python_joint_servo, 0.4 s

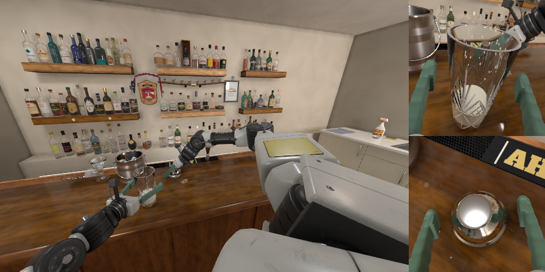R joints 119 73 -113 89 -42 -12 -70, 660 -629 25, 63 -10 -77, -14 -99 1, 124. L joints 81 -14 -76 60 -11 -9 -122, 602 -389 107, 36 -92 -18, -93 -36 0, 124. Torso joints 539. Camera 117 -80 518, 48 -82 -33, -86 -50 0
right.servo_j([2.084, 1.280, -1.964, 1.552, -0.725, -0.215, -1.214])
right.gripper.move(0.124)
left.servo_j([1.413, -0.245, -1.328, 1.056, -0.188, -0.150, -2.131])
left.gripper.move(0.124)
torso.move(0.539)

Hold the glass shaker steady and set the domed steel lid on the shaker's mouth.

right.servo_j([2.082, 1.280, -1.963, 1.553, -0.724, -0.215, -1.215])
right.gripper.move(0.074)
left.servo_j([1.413, -0.245, -1.328, 1.057, -0.188, -0.151, -2.131])
left.gripper.move(0.084)
